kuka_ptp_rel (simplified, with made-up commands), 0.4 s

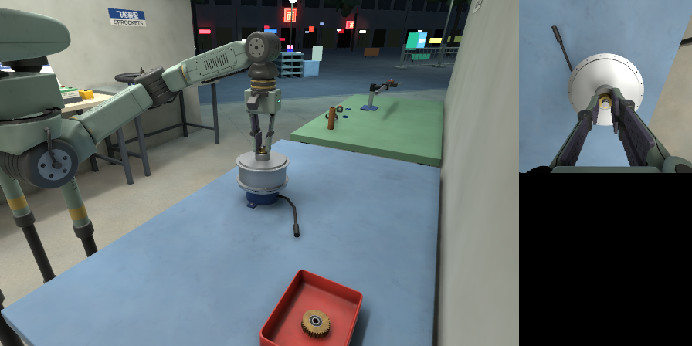R joints -80 107 74 87 73 106 82, 662 288 969, 0 0 -100, -100 9 0, 18. Torso joints 571. Base. Camera 851 -433 1234, -24 87 -43, 96 26 0

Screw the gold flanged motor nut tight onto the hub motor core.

PTP_REL {A1 -0.36, A2 1.04, A3 1.13, A4 0.20, A5 -0.94, A6 -1.18, A7 44.77}
GRIP(0.4)
